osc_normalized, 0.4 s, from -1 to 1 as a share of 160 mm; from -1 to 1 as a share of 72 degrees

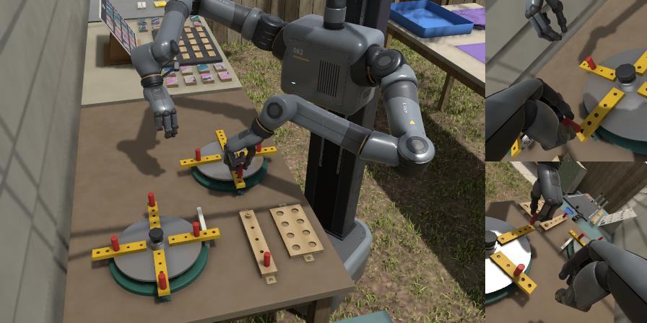R 541 -241 170, 0 0 -100, 42 91 0, 15, tips 16 31 124, 25 63 125, 6 62 125, -13 41 67. L 480 -14 113, -1 1 -100, -64 77 1, 7, tips 17 -33 123, 25 -58 124, 6 -55 124, -13 -42 57. Base. Camera 1271 654 871, -62 -52 -58, -64 77 0

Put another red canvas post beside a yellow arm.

[0.000, 0.000, 0.000, 0.000, 0.000, 0.000, 0.69, 0.000, 0.000, 0.000, 0.000, 0.000, 0.000, 0.000, 0.000, 0.000, 0.000, 0.000, 0.000, 0.005, -0.005, -0.035, 0.006, 0.004, 0.000, 1.00, 0.000, 0.000, 0.000, 0.000, 0.000, 0.000, 0.000, 0.000, 0.000, 0.000, 0.000, 0.000, 0.000, 0.000, 0.000]
